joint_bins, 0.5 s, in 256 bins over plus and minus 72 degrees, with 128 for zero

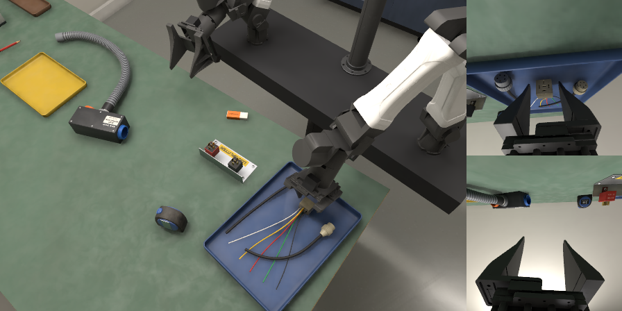R joints -18 -31 178 -46 64 3, 352 -312 128, 97 15 -17, -13 98 13, 75. L joints 25 11 133 9 103 22, 378 174 24, 51 0 -86, 0 100 0, 54. Camera 756 349 866, -34 -41 -84, -70 71 -6

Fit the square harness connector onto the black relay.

128 128 128 128 128 128 255 127 129 127 126 128 127 66
